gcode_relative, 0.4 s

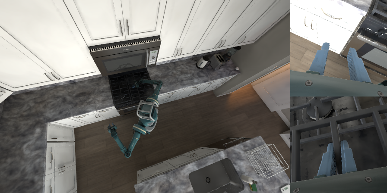R 470 -382 114, 55 48 -68, 65 -76 -1, 11. L 442 310 183, 63 -43 -65, -56 -83 0, 34. Base. Camera 4 344 1722, 11 -38 -92, -91 -42 6

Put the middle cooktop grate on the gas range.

T1 G91 G1 X12.6 Y-12.3 Z-8.7 A-2.0 B2.0 C0.0 S0.0
M100 (base) 0.4 0.3 0.0
